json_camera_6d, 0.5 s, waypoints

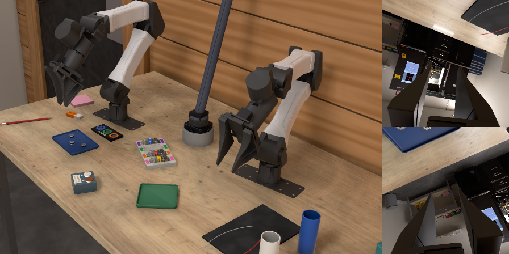R -382 -76 1588, -48 87 -16, 60 19 -78, 42. L 87 91 1270, -59 74 -33, 77 40 -50, 42. Camera 1645, 3 -89 -45
{"right": {"position": [-0.382, -0.076, 1.588], "rotation": [0.642, 0.466, 0.608, 0.601, 0.185, -0.777], "gripper": 0.042}, "left": {"position": [0.087, 0.091, 1.270], "rotation": [0.236, 0.545, 0.804, 0.773, 0.396, -0.495], "gripper": 0.042}}

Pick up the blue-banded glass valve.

{"right": {"position": [-0.238, -0.070, 1.596], "rotation": [0.868, 0.160, 0.471, 0.414, 0.293, -0.862], "gripper": 0.042}, "left": {"position": [0.020, 0.046, 1.295], "rotation": [0.225, 0.146, 0.963, 0.558, 0.791, -0.250], "gripper": 0.042}}
